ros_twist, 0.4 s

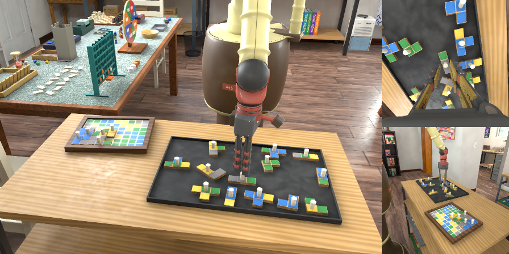R 647 207 70, 0 0 -100, 100 1 0, 28. Camera 1436 408 668, -78 -37 -51, -43 90 0

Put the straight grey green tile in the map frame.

twist: {linear: {x: -0.002, y: -0.002, z: -0.010}, angular: {x: 0.00, y: 0.00, z: 0.01}}
gripper: {position: 0.028}
